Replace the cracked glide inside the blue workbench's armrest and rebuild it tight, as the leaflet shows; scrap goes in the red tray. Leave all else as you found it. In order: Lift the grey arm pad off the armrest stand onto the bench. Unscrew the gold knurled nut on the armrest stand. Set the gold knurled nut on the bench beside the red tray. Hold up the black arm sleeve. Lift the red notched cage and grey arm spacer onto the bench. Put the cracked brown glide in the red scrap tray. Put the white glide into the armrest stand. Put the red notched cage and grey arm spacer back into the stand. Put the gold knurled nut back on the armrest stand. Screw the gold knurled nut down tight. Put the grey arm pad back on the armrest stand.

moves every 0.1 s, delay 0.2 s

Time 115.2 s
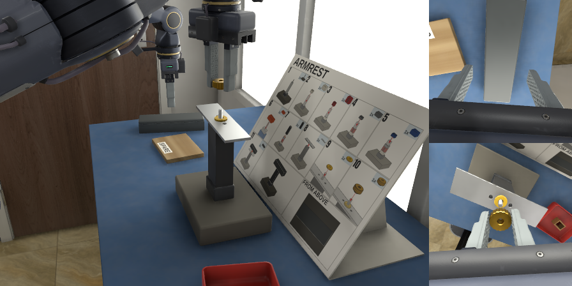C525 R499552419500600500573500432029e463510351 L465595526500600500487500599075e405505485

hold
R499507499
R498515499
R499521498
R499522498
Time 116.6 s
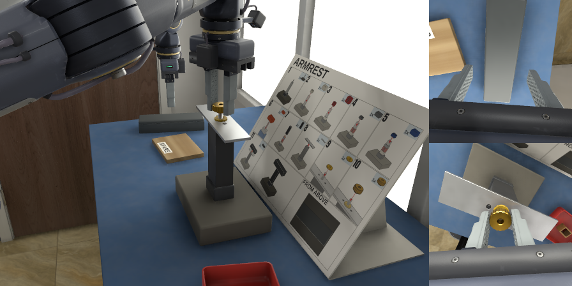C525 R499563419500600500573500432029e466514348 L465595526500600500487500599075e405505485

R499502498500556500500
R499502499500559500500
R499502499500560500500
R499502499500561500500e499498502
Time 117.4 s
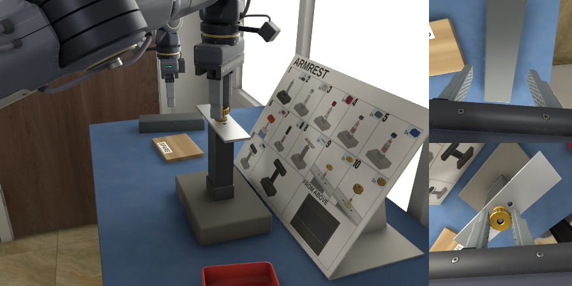C525 R499564419500600500451500413029e465511348 L465595526500600500487500599075e405505485

R499502499500561500500
R499502499500559500500
R499502499500559500500e497496501
R499502499500560500500
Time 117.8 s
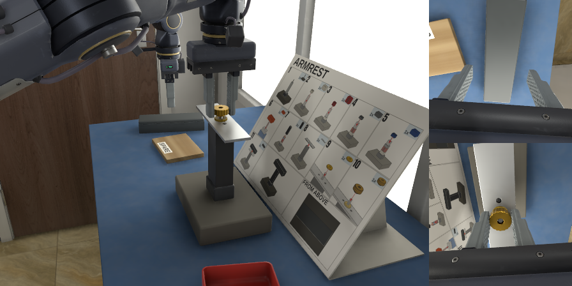C525 R499564419500600500402500480029e463509349 L465595526500600500487500599075e405505485

R499502499500560500500
R499502499500560500500e497496502
R499502499500561499500
R499502499500561500500
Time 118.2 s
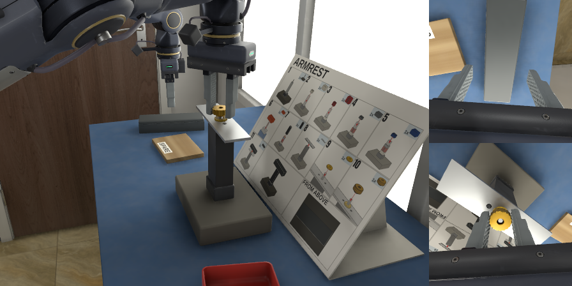C525 R499564419500600500419500558029e462506350 L465595526500600500487500599075e405505485

R499502499500561500500
R499502498500560500500e497497504
R499502498500559500500
R499502498500559500500
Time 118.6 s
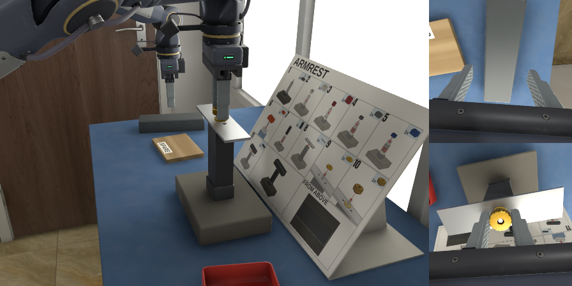C525 R499564419500600500490500600029e460503351 L465595526500600500487500599075e405505485

R499502498500559500500
R499502498500560500500e496496504
R499502498500561500500
R499502498500561500500
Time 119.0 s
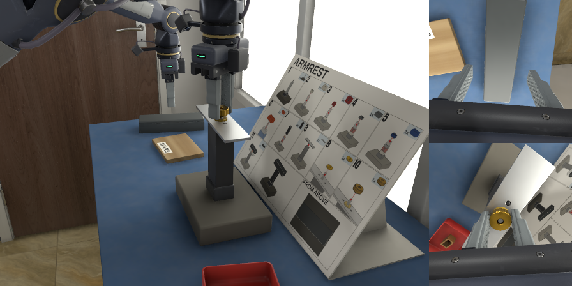C525 R499564419500600500566500575029e457500352 L465595526500600500487500599075e405505485

R499502498500560500500
R499502498500555500510e496497506
R499502498500536500509
R499502498500516500500
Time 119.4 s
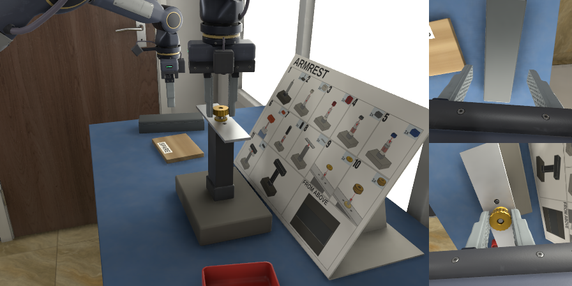C525 R499564419500600500600500500029e455497354 L465595526500600500487500599075e405505485

hold
hold
R499499499
R499499499500496500500
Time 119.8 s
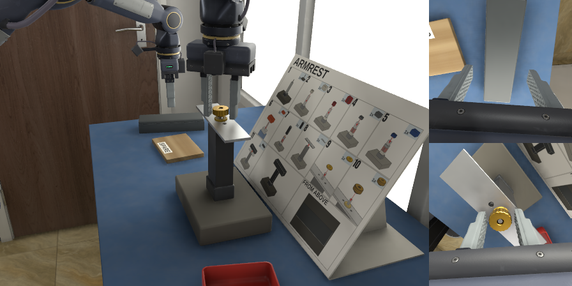C525 R499565419500600500595500468038e454497354 L465595526500600500487500599075e405505485

R499499499500477500500
R499499499500456500500
R499499499500443500500e508509496
R499499499500440500500
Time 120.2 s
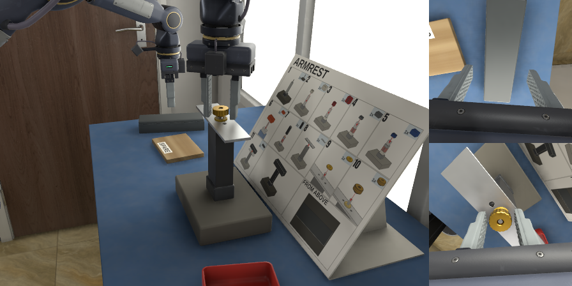C525 R499565419500600500598500480038e455497354 L465595526500600500487500599075e405505485

R500500498500440500500
R499499499500442500500
R499499498500441500500e507509496
R499500498500441500500
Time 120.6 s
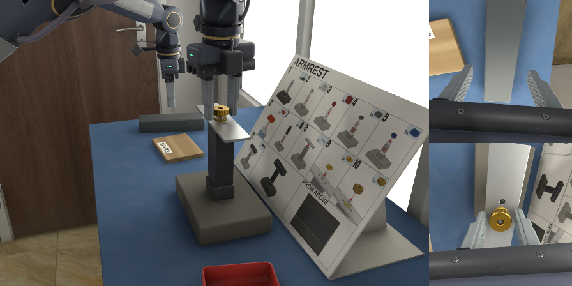C525 R499565419500600500582500558038e457500353 L465595526500600500487500599075e405505485

R499500498500440500500
R499499499500440500500
R499499499500441500500e506510498
R499499499500440500500
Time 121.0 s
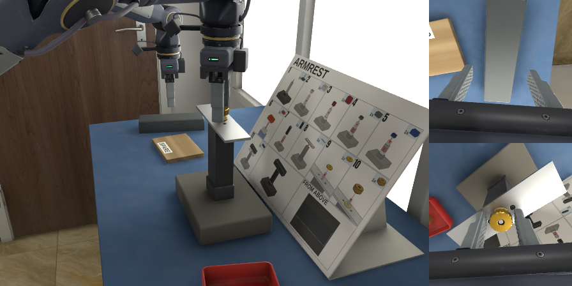C525 R499565419500600500512500599038e459502351 L465595526500600500487500599075e405505485

R499500498500441500500
R499499499500440500500
R499499499500440500500e506510499
R500499499500440500500
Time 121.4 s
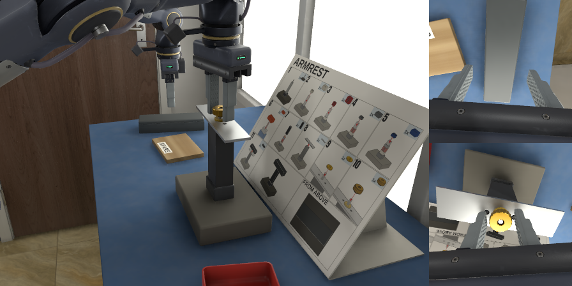C525 R499565419500600500435500576038e461505350 L465595526500600500487500599075e405505485

R500500498500440500500
R499500498500440500500
R499499498500442500500e504509500
R499499499500441500500
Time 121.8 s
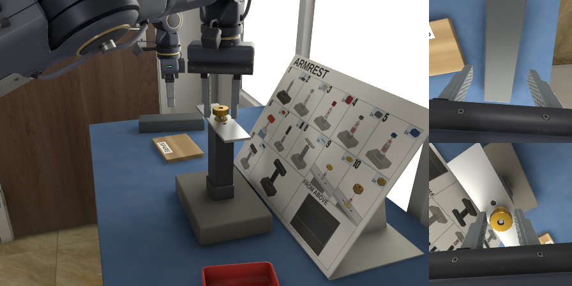C525 R499565419500600500400500501038e463508349 L465595526500600500487500599075e405505485

R499500499500440500500
R499500499500441500500e503508499
R499499498500440500500
R499499498500441500500
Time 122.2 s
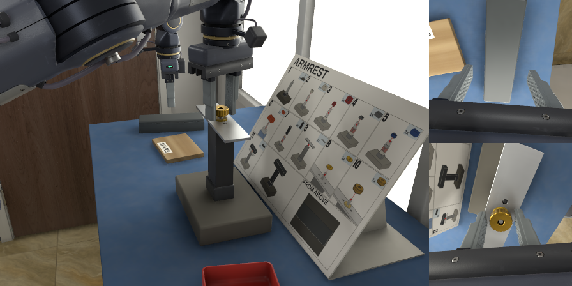C525 R499565419500600500432500427038e464511348 L465595526500600500487500599075e405505485

R499499499500440500500e503509500
R499500499500441500500
R500500498500441500500
R500499498501444500500
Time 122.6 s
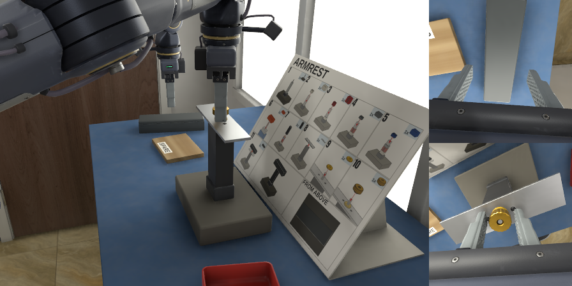C525 R499565419500600500509500400038e466513348 L465595526500600500487500599075e405505485

R499499499501464500500
hold
R498499499500498500500
R499499499500500500462
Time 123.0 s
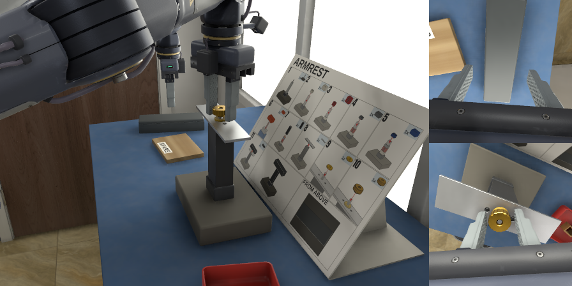C525 R499565419500600500572500431038e466515348 L465595526500600500487500599075e405505485

hold
hold
hold
hold
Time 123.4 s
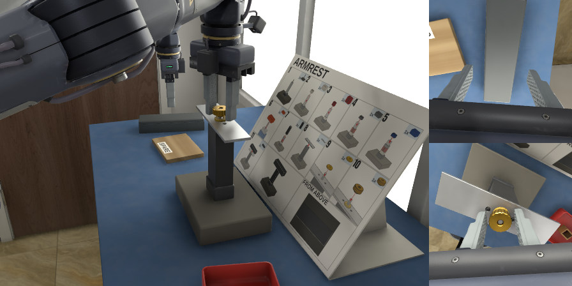C525 R499565419500600500574500432038e466515348 L465595526500600500487500599075e405505485

hold
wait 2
R499499498500523500500e500501501
R499499498500546500500
R499499498500559500500e499498501
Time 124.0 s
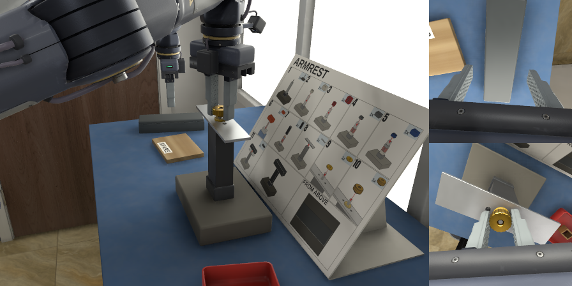C525 R499565419500600500574500432028e466515348 L465595526500600500487500599075e405505485

R499499498500560500500
R499499498500560500500
R499499499500559500500e497496503
R499499499500559500500
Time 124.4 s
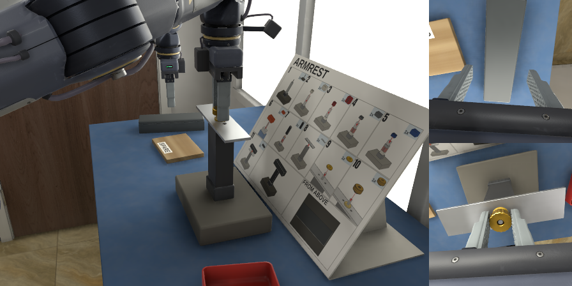C525 R499565419500600500510500401028e466513348 L465595526500600500487500599075e405505485

R499499499500559500500
R499500499500560500500e498496503
R499500499500559500500
R499499499500559500500
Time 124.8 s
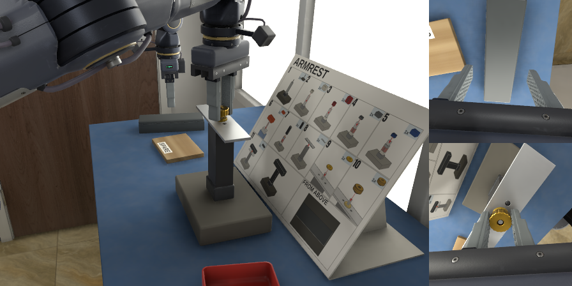C525 R499565419500600500432500426028e464511348 L465595526500600500487500599075e405505485

R499499499500560500500e497495503
R499499499500560500500
R499499499500559500500
R499499499500559500500e497496504
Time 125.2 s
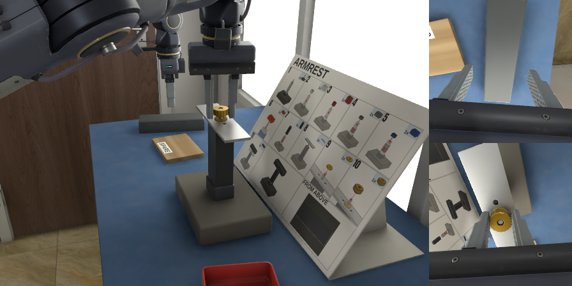C525 R499565419500600500400500501028e463508349 L465595526500600500487500599075e405505485

R499499499500559500500
R499499499500559500500
R499499499500559500500
R500499499500559500500e496496505
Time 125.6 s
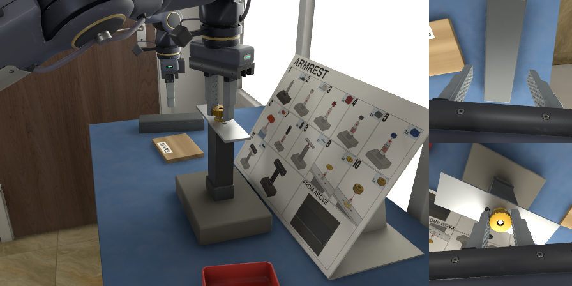C525 R499565419500600500433500575028e462506349 L465595526500600500487500599075e405505485

R500500499500560500500
R500500498500559500500
R500500498500559500500e496496504
R500499498500560500500
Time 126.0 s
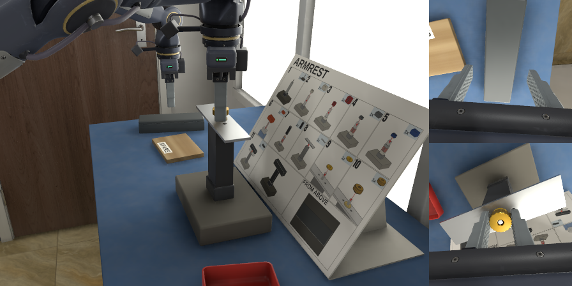C525 R499565419500600500511500599028e459503351 L465595526500600500487500599075e405505485

R500499498500559500500
R499499498500560500500e496496505
R499499498500560500500
R499499498500560500500
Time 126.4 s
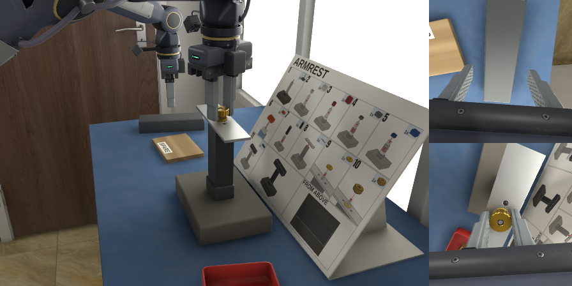C525 R499565419500600500581500559028e457500352 L465595526500600500487500599075e405505485

R499499498500555500510
R499499498500536500500
R499499498500515500500
hold
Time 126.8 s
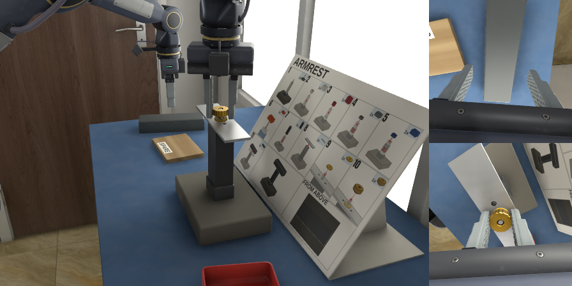C525 R499565419500600500598500481028e455497354 L465595526500600500487500599075e405505485

hold
hold
R499500499500496500500
R499500499500477500500e505506498
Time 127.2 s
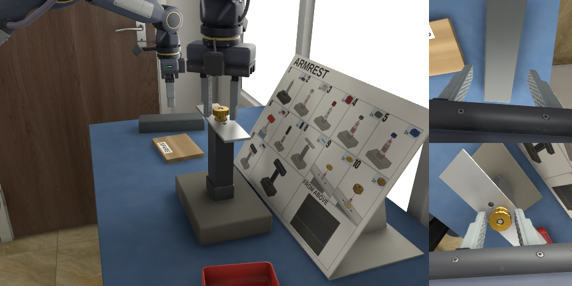C525 R499565419500600500595500468038e454497355 L465595526500600500487500599075e405505485

R499500499500455500500
R500499498500443500500
R499499498500440500500
R499499499500440500500e507509496
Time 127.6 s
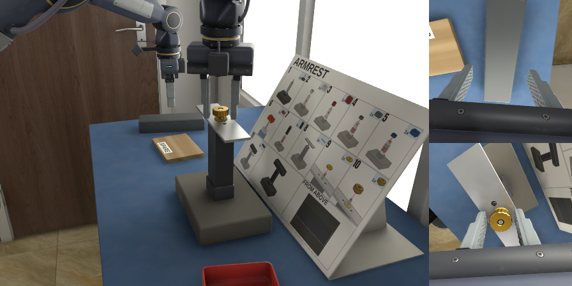C525 R499565419500600500600500498038e455498354 L465595526500600500487500599075e405505485

R499500499500440500500
R500499498500441500500
R499499498500440500500e507510497
R499499499500441500500
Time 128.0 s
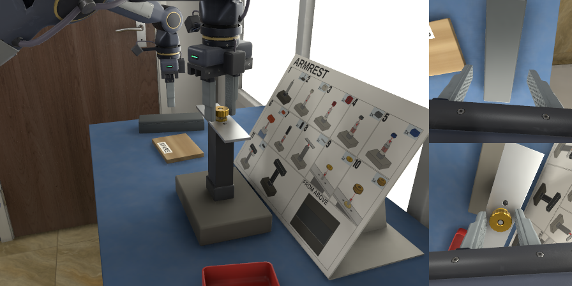C525 R499565419500600500569500573038e458501352 L465595526500600500487500599075e405505485

R499500499500441500500
R499499499500441500500
R499500498500441500500e506509498
R499500498500441500500
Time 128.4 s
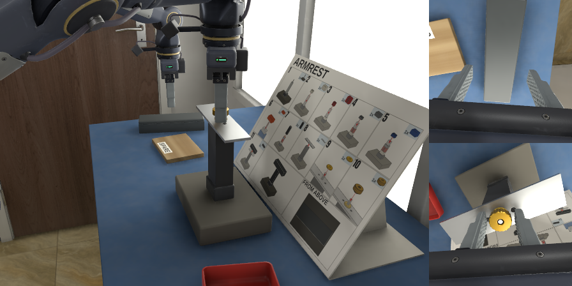C525 R499565419500600500491500600038e460503351 L465595526500600500487500599075e405505485

R499500499500440500500
R499499499500441500500e505509500
R499499499500441500500
R499499498500441500500
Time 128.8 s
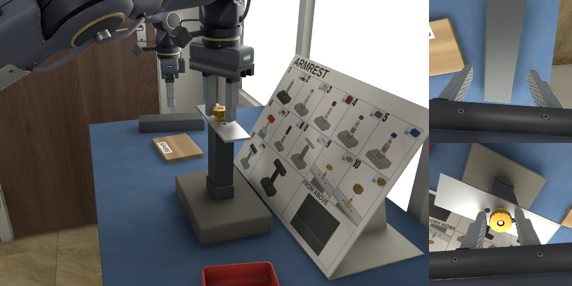C525 R499565419500600500420500560038e462506349 L465595526500600500487500599075e405505485

R499499499500440500500e504509500
R499499499500442500500
R500500499500440500500
R500499498500440500500
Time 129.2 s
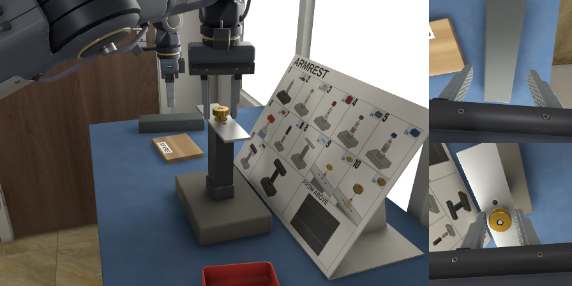C525 R499565419500600500402500482038e463509349 L465595526500600500487500599075e405505485

R499499498500441500500e504509500
R499499499500441500500
R499500499500439500500
R499499499500440500500
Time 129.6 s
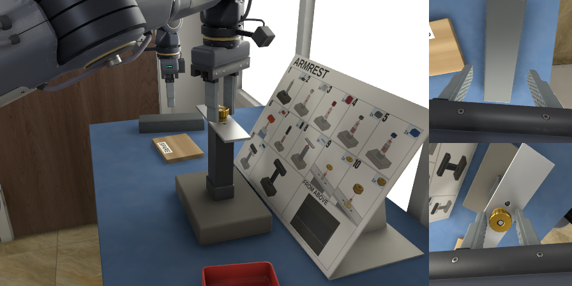C525 R499565419500600500447500415038e465511348 L465595526500600500487500599075e405505485

R499499498500441500500e504509500
R499499498500441500500
R499500498501445500500
R499499499501464500500
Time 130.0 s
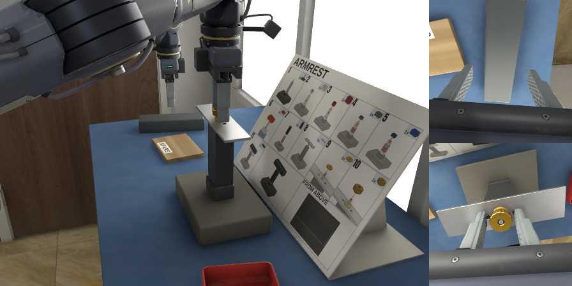C525 R499565419500600499529500404038e466514348 L465595526500600500487500599075e405505485

R499499499500485500500
hold
R499500499500500500462
hold
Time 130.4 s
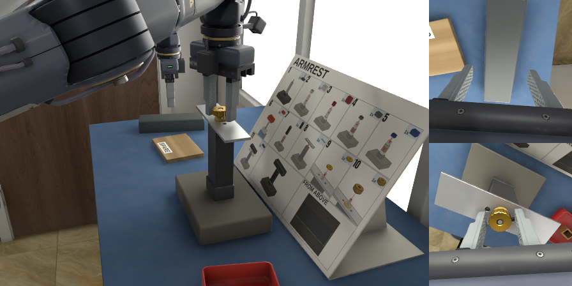C525 R499565419500600500574500432038e466515348 L465595526500600500487500599075e405505485

hold
hold
hold
hold
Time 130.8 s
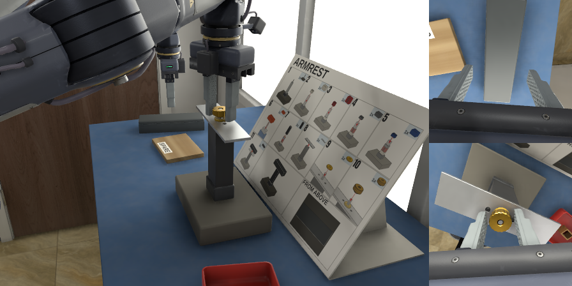C525 R499565419500600500574500432030e466515348 L465595526500600500487500599075e405505485

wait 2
R499499498500523500500
R499499498500547500500e499499501
R499499498500558500500
R499499498500559500500
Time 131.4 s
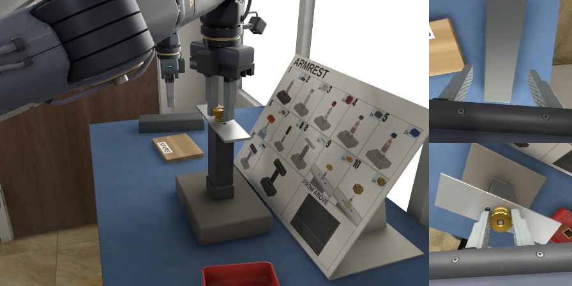C525 R499565419500600500566500425028e466515348 L465595526500600500487500599075e405505485

R499499499500560499500e498496502
R499499499500559500500
R499499499500560500500
R499499499500560500500
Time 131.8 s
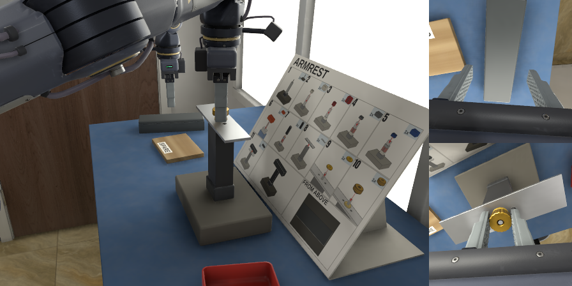C525 R499565419500600500490500401028e465513348 L465595526500600500487500599075e405505485

R499499499500560500500e497496502
R499499499500559500500
R499499499500560500500
R499499499500559500500e497495503
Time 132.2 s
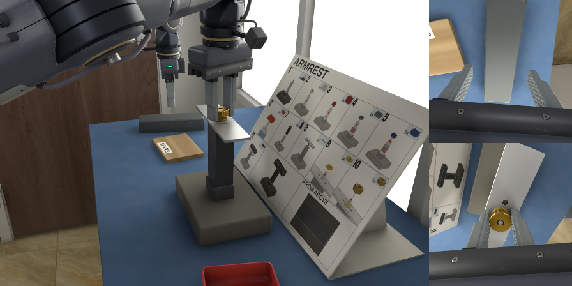C525 R499565419500600500419500441028e464510348 L465595526500600500487500599075e405505485

R499499499500558500500
R499499499500559500500
R499499499500560500500e497496503
R499499499500559500500
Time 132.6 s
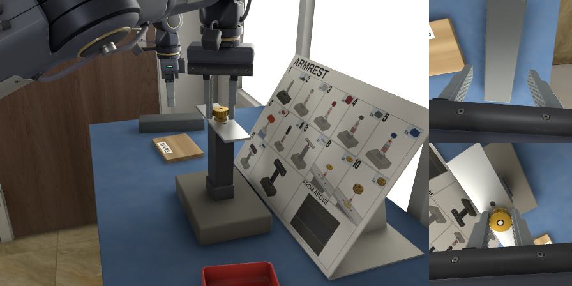C525 R499566419500600500402500521028e463508349 L465595526500600500487500599075e405505485

R499499499500560500500
R499499499500560500500
R499499499500560500500e496496504
R499499499500560500500
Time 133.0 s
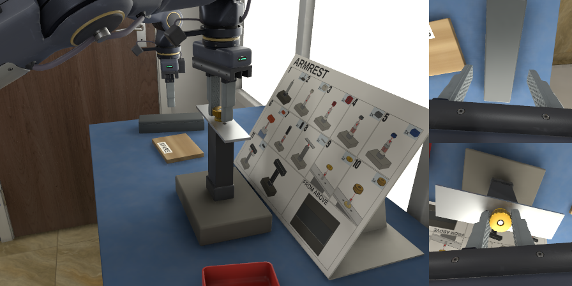C525 R499566419500600500449500586028e461505350 L465595526500600500487500599075e405505485

R499499498500560500500
R499499498500560500500
R499499498500560500500e496496504
R499499498500559500500
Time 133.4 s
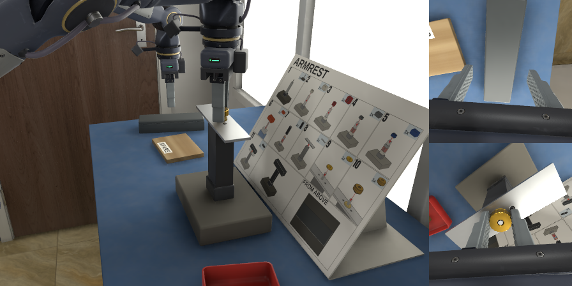C525 R499566419500600500530500595028e459502351 L465595526500600500487500599075e405505485

R499499498500560500500
R499499498500559500500
R499499498500559500500e496497506
R499499498500556500510
